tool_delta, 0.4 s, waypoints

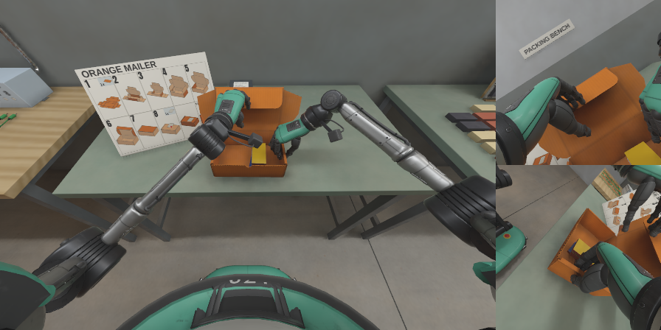R 121 437 379, -1 100 0, -100 -1 0, 4, tips 16 34 124, 22 53 125, 4 54 125, -12 53 122, -27 87 110. L -10 310 459, 25 68 69, -15 73 -66, 46, tips 11 1 125, 24 -58 126, 3 -61 126, -13 -58 123, -29 -53 110. Base. Head 0 48. Camera 1337, 0 79 61, 100 0 0

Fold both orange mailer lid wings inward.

R500500500500500500505t500497500i499503500m500503500r500503500l500502500 L480476416492512497504t504484499i498479500m501481499r502476498l501471500 B500500500
